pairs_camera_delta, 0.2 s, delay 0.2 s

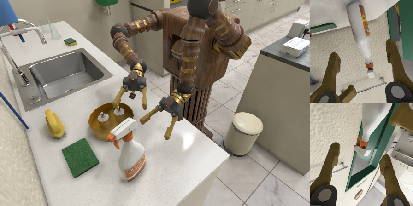R -86 5 622, -8 75 -65, 100 4 -7, 89. L -1 92 649, -60 73 -33, 77 42 -48, 100. Camera 636, -2 -73 -68

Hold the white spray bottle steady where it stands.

R: position x=+0 y=+0 z=+0 | L: position x=-19 y=+24 z=-12 rotation rx=+0.1 ry=+0.4 rz=+0.3
